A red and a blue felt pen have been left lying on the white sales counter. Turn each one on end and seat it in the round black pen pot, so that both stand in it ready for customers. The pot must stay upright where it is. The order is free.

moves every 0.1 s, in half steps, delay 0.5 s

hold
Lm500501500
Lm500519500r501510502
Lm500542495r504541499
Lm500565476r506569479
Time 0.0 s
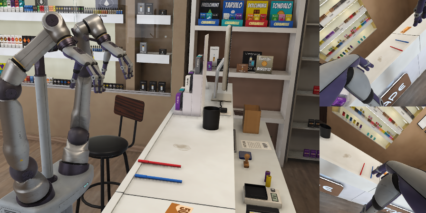C515 R435558541500600500592500460106t516488636i528615637m505616638r482616634 L452557608501600499408501540106t517512636i528385637m506384638r482384634

Li500501500m500559461r505569459
Lr503542463
hold
Lm500504494r500505490
Li500501500r500503491
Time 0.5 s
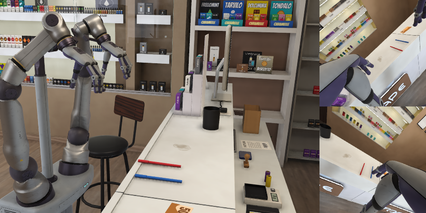C515 R435558541500600500592500461106t516488636i528615637m505616638r482616634 L452557608501600499408501540096t517512636i528385637m506414636r485410636

R495500491 L508508483501504498500t500494501i499509501
R487500477 L519520455503512495500t500489501i499514501
R478500460 L529530432502520493500t500487501i499514501
R472500452 L535534424502522491500t500488500i499512498
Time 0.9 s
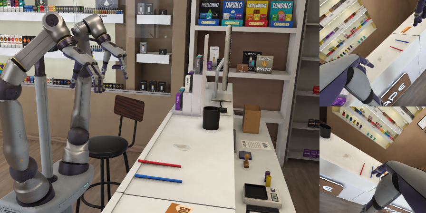C515 R435558541500600500592500461106t516488636i528615637m505616638r482616634 L452557608501600499408501540072t517512636i528386637m505463600r489466596

R468500447 L539540416503524489500t500490498i499511490
R469500448 L537540417503524489500t500490492i499511482
R475500457 L537538419501524489500t500489484i499512479
R481500464 L537540417501526489500t500487482i499511485
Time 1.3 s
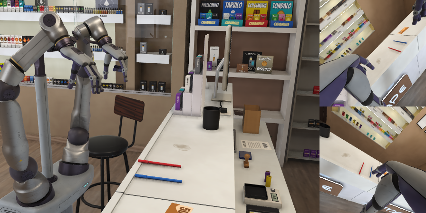C515 R433558537500600500592500461106t516488636i528615637m506616638r482616634 L455560602503600501411502546057t517504637i527397638m505464598r489469588

R487500477 L537542417501526489500t500489485i499511492
L537544417501526489500t500490491i500505498
L538544421503526487500t500495496i500504499
L536546419503526487500t500496498i500502500
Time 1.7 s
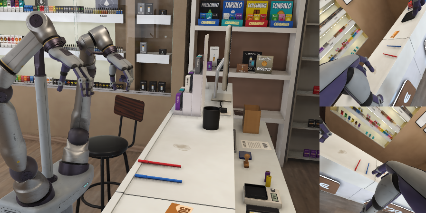C515 R427558526500600500592500461106t516488636i528615637m505616638r482616634 L463569584511599503421507561035t517489632i526412625m506464598r489469588

L536548419503528487500t500498500i500503499
L536548421503530487500t500495499i499506498m500501496r500501496
L535552424503530487500t500499500i500501500m500499500r500501500
L533556426503532487500t500500499i500499501m500500501r500500501
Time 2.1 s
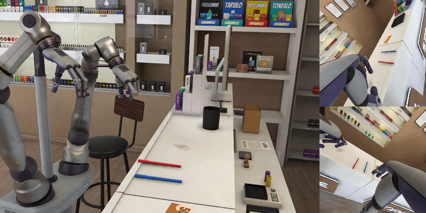C515 R425558522500600500592500461106t516488636i528615637m506616638r482616634 L472578566519598502435511576015t517475615i525424614m505464598r489469588

L531554433503532487500i500497501
L530556436503532487500m500500501
L526556443503532487500
L522558452503532487500
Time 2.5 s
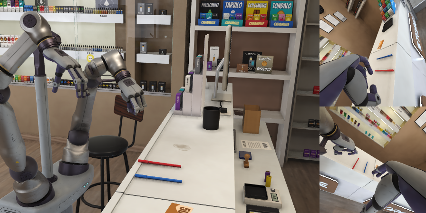C515 R425558522500600500592500460106t516488636i528615637m505616638r482616634 L480589548529596501455513588008t517471614i525428613m505464596r489470586

L518558462503530487500
L515556471503530487500
L509554479501524489500
L506552490500514494500
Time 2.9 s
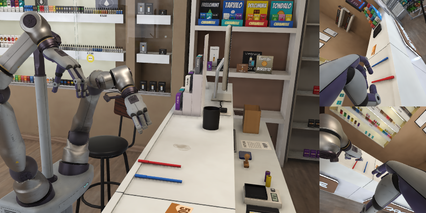C515 R425558522500600500592500461106t516488636i528615637m505616638r482616634 L487601533537593496479513597011t517472613i525426614m506464598r489469588

L501538496501508498500
hold
hold
L500502500
